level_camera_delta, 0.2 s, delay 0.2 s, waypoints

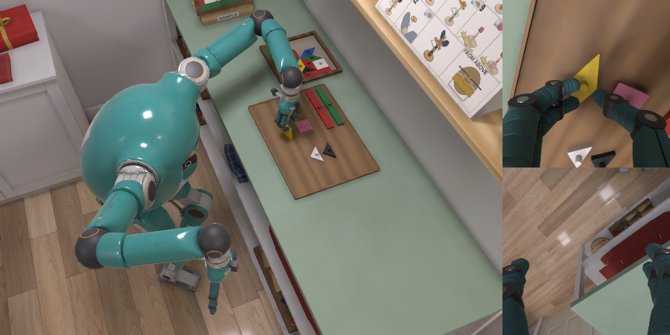R -92 1196 472, 0 100 0, 26 0 96, 126, tips 0 -75 146, 12 74 147, -12 74 147. L 115 1391 1151, 0 100 0, 73 0 68, 14, tips 0 16 146, 12 -15 147, -12 -15 147. Base. Camera 1443, -1 82 57, 100 1 0

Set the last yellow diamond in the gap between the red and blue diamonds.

R500500500 L501518501500500500490t500495500i500506500m500505500 B500500500
